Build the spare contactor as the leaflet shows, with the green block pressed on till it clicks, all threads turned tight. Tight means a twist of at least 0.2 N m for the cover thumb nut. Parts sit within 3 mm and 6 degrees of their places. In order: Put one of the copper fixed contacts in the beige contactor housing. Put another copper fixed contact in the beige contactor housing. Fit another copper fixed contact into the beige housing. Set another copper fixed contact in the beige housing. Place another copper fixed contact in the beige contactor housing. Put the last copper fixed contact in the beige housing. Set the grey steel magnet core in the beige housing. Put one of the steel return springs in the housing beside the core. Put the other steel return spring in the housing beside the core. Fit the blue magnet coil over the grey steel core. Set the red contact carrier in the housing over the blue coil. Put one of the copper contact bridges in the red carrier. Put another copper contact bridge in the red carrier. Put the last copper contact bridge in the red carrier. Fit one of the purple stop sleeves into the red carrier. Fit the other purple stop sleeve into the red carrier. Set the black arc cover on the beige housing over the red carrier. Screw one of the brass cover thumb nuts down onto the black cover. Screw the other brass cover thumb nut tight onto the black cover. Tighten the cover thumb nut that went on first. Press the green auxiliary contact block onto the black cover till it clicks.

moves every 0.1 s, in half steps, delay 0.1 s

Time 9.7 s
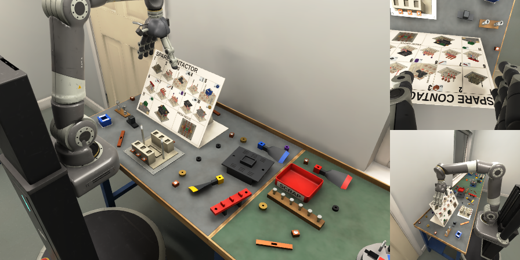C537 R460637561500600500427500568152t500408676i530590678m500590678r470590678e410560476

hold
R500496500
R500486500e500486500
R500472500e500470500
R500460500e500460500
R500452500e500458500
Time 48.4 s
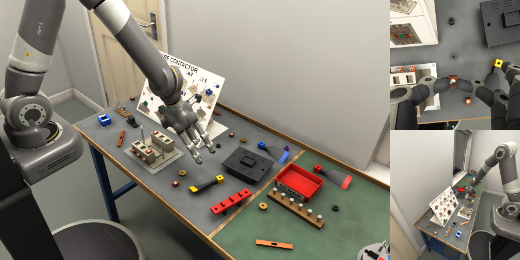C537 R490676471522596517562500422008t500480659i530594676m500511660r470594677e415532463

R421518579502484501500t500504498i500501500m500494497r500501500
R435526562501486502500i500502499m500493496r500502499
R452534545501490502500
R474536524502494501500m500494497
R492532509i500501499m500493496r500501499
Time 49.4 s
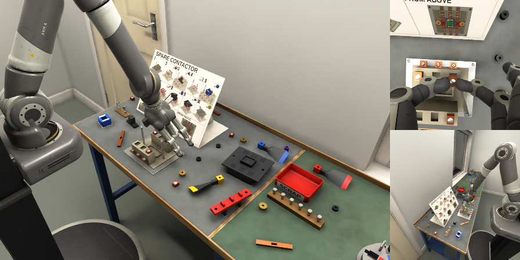C537 R471686489518596521571502430008t500480659i530596675m500511661r470596675e413532466

R500504500498500501500
R501508502496500499500
R501510502
R500512500
R499512498
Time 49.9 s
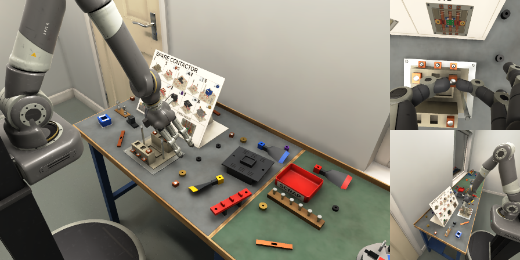C537 R471688489519596519572500430008t500480659i530597675m500511661r470597675e414533467

R500510500
R500506500
hold
hold
hold
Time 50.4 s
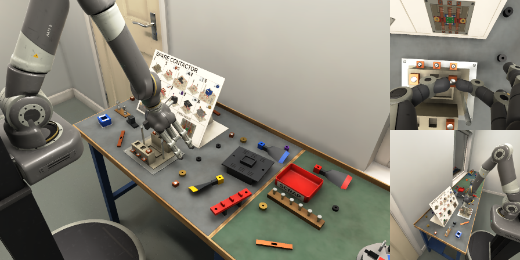C537 R471690489518596519571500430008t500480659i530597675m500511661r470597675e417534467

R500502500t500502499m500497498e500502506
R500504500t500501500m500499500
Rt500499500m500501500
R500502500t500497500m500503500
Rt500495500m500505500
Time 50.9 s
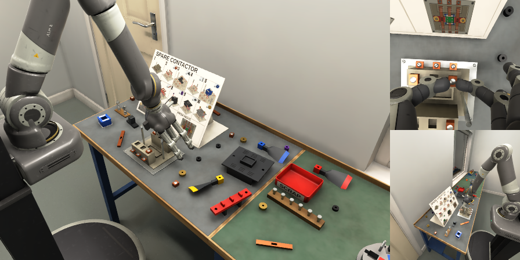C537 R471690489519596519571500430009t500479659i530597675m500511661r470597675e417534468

R500498500t500492500i500509495m500512500r500509495
R501480498500502500500t500486500i500518490m500518500r500516490
R504462493500508500500t500490499i500520488r500516490
R510458476497526503500t500495499i500516488r500514490
R520464461496544507500t500499500i500510492r500510493
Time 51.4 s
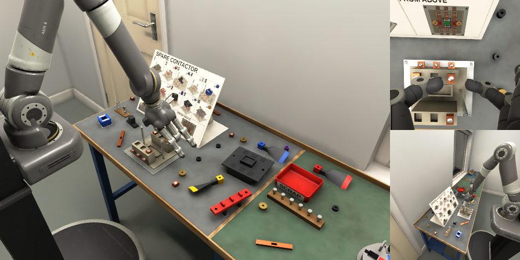C537 R472685488519596518567500426039t500467658i530616665m500529661r470612666e412532468

R525470449494556510500t500500499i500507494r500508495
R526480430495568512500t500501500r500505496
R521494415496578514500t500501500r500504497
R513516401498582515500t500500501
R507532400500580515500r500502498
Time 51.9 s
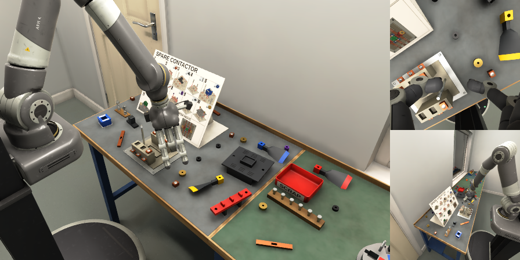C537 R478680469515599504511502401041t500467658i530624657m500531661r470624658e406534477

R507538407502580514500
R509540421506578513500
R512542432507572510500
R510542447505556509500r500503497
R506538469503532503500r500503497
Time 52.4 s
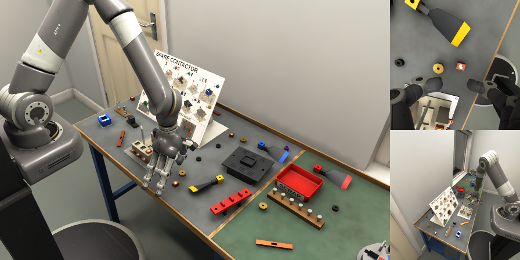C537 R480691446503600502441504419042t500466658i530624657m500531661r470620661e424546484

R501530487500514500500r500503497
R499514496500504500500r500503497
Rr500503497
Rr500507494
hold
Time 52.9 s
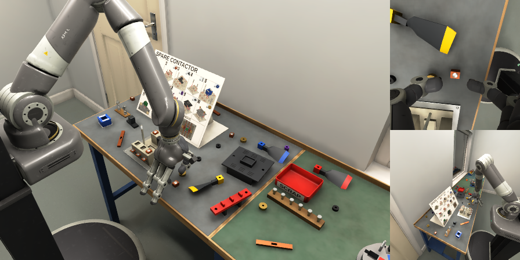C537 R480696443502600503433504426042t500466658i530624657m500531661r470618663e431552485

R500504500500502500500t500506500m500494500
R499516498500506500500r500503497
R499524498500508500500m500494500
R502526499500506500500t500504499m500494499
R500524500t500503500m500494500
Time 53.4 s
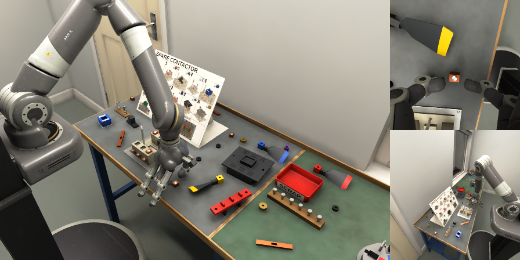C537 R480700443502600503430504429030t500472658i530624657m500525661r470624657e434554485

R500516500m500494500
R500508500t500503500m500495500
Rt500504500m500494500
Rt500504500m500495500
Rt500505500m500495500
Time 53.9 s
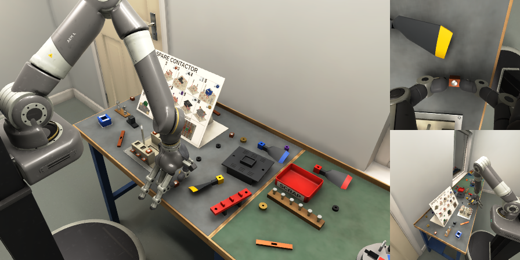C537 R480703443502600503429504429016t500476659i530624657m500516660r470625657e436556485

Rt500505499m500494499
Rt500505499m500494499
Rt500502498m500496498r500499501
Rt500503497i500495504m500495496r500495505
Ri500493506r500493506
R500502500t500505497i500492506m500493496r500493506
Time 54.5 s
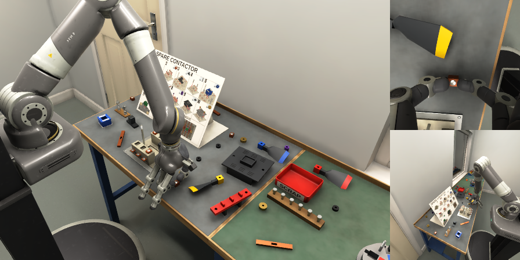C537 R480703443502600503430504429012t500478659i530623658m500513660r470624658e436556485

Ri500492506m500492497r500494505
R498494501t500506497i500492506m500491496r500494505
R495476504i500492505
R485456515t500507497i500492505m500490495
R462442536i500493504m500489494r500498501
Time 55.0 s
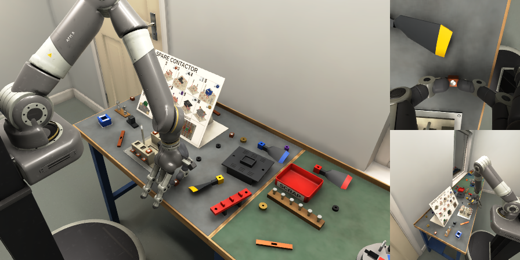C537 R480701443502600503430504429012t500478658i530611668m500514660r470614666e434555486

R444438551t500508496i500492504m500488494r500498501
R437436555498500501500i500492504r500498502
R436438554498500501500i500493504m500487493r500494504e391432475
R436446554i500495503r500493505e399428439
R437454555500500500500e409438430
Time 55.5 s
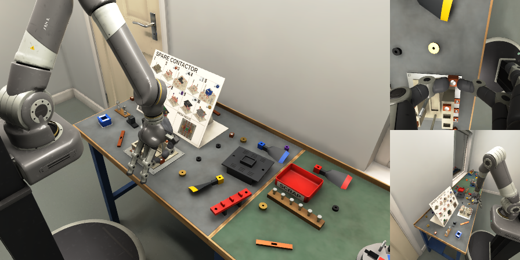C537 R466684456503600502430504429012t500478659i530599674m500513661r470610669e408539485

R441474565t500509495i500497501r500498501e428460450
R444494574r500502498e445482482
R443508579e454496507
R443514579r500498501
R452518564500500500500r500494503
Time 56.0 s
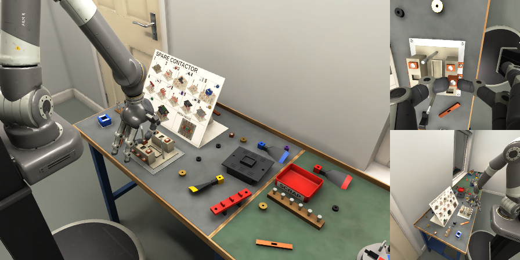C537 R447679477504600501429503429012t500478659i530595676m500513660r470607671e387529477

R466522547
R480526526
R493528510r500495502
R500518500
R501506498r500495502
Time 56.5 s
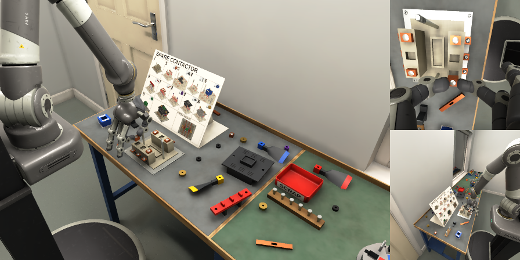C537 R441686486504600501429503429012t500478659i530595676m500513660r470598675e387532483

hold
hold
R500504500
R502510499499500498500
R502512499
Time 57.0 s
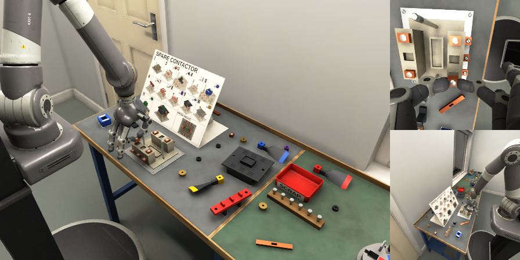C537 R441686485504600501430504429012t500478659i530595676m500513660r470595676e388532483

R500510500
R500510500
R500510500
R500506500
hold
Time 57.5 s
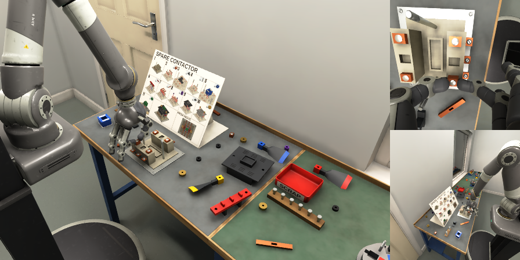C537 R441690485504600501430504429012t500478659i530595676m500513660r470595676e390534486

hold
hold
R500502500t500504498m500493497
R500504500t500501500m500499500
Rt500498500m500502500
R500502500t500497500m500503500
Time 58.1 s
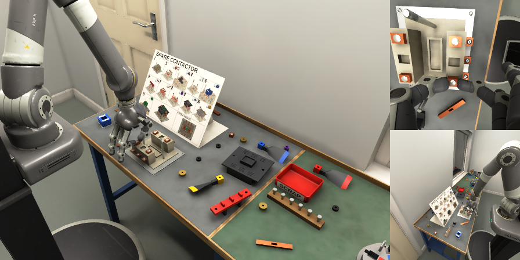C537 R441690485504600501430504429012t500478659i530595676m500513661r470595676e391534486

Rt500495500m500505500
R500498500t500490500i500514493m500513500r500514493
R502482499t500489500i500517491m500516499r500520489
R510466499500498500500t500493500i500520488m500512499r500522486
R537462500500496500500i500517488r500515489
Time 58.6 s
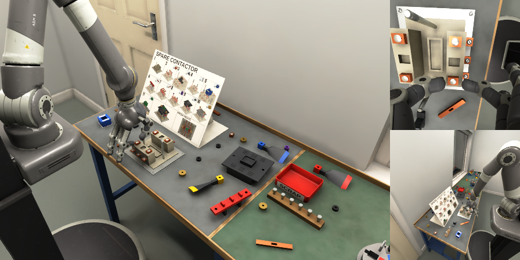C537 R441689485505600501430504429032t500470659i530605671m500525660r470606671e390534485

R571462501499496502500t500499499i500513490m500502500r500511492
R603462504499494504500
R620462503501492504500i500504497r500504497
R625464502501492504500r500502498
R625466500501492502500i500501499
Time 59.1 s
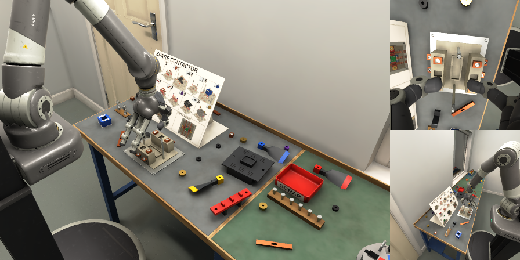C537 R466677486501600502434502425042t500466658i530624657m500531660r470624657e399537488

R616472500502492501500
R608482498503492503500
R610498500503490503500r500503497
R616514504502486506500r500503497
R617526508502486506500
